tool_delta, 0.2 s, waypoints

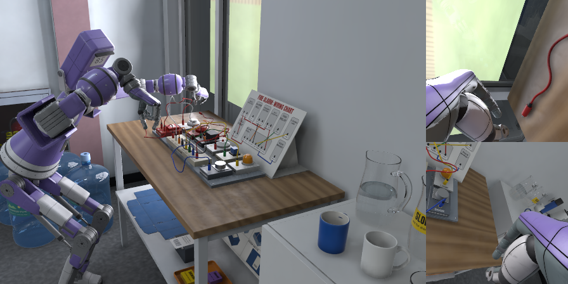R -224 486 1414, -3 97 -23, 98 -2 -18, 6, tips 15 32 124, 16 63 126, 6 43 74, -10 41 66. L -84 674 2390, -32 74 60, -88 -1 -47, 6, tips 16 -32 125, 16 -62 126, 6 -44 74, -10 -40 66. Base. Camera 1552, 0 36 93, 100 -1 0

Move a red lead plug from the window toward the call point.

R491497502501498497501t500501500i500499500m500500500r500500500 L517486517501501500500t499501500i499499500m500500500r500500500 B500500500
